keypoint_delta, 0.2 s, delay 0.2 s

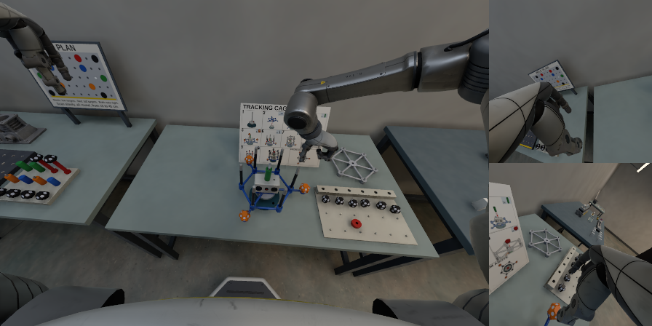R 259 469 417, 0 100 1, 100 0 0, 51, tips 11 4 134, 16 96 136, 7 47 81, -11 43 72. L -402 174 383, 0 100 0, 47 0 -89, 35, tips 13 -16 134, 16 -87 136, 7 -47 80, -11 -43 71. Base. Camera 1486, 0 77 64, 100 0 0

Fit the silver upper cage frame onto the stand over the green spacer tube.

R581543541516500483480500516t502509500i500490500m500500500r500500499 L500500500502500497498500505t500500500i500500500m500500500r500500500 B500500500
